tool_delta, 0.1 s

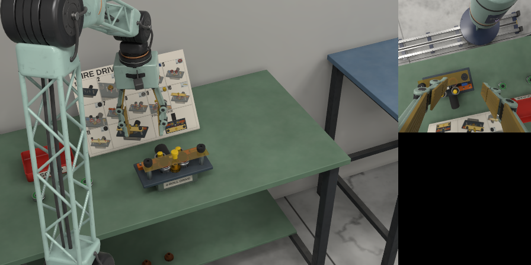R -204 1030 1361, 0 100 0, -100 0 -1, 90. Base. Camera 1298, -2 61 79, 100 4 0

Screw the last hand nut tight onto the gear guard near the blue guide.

done
